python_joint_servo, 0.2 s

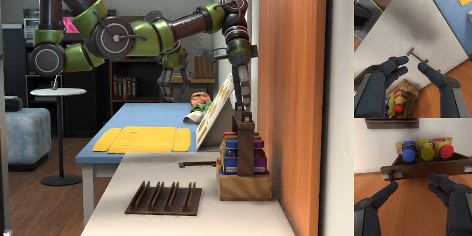R joints -26 30 77 -43 -114 -77, 616 -50 253, 14 0 -99, 0 100 0, 57, tips 0 -38 145, 12 37 147, -12 36 147. L joints 6 -11 125 -22 -80 -148, 430 300 220, 0 0 -100, 75 66 0, 18, tips 0 18 145, 12 -17 147, -12 -17 146. Torso joints 773. Base. Camera 475 -1487 425, -2 99 -15, 100 2 0
right.servo_j([-0.447, 0.522, 1.352, -0.754, -1.982, -1.352])
right.gripper.move(0.057)
right.move_thumb(0.000, -0.038, 0.145)
right.move_index(0.012, 0.037, 0.147)
right.move_middle(-0.012, 0.036, 0.147)
left.servo_j([0.108, -0.188, 2.178, -0.382, -1.393, -2.581])
left.gripper.move(0.018)
left.move_thumb(0.000, 0.018, 0.145)
left.move_index(0.012, -0.017, 0.147)
left.move_middle(-0.012, -0.017, 0.146)
torso.move(0.773)
base.move(0.000, 0.000, 0.000)

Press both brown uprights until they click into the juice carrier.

right.servo_j([-0.482, 0.569, 1.256, -0.734, -1.988, -1.305])
right.gripper.move(0.058)
right.move_middle(-0.012, 0.037, 0.148)
left.move_middle(-0.012, -0.016, 0.146)
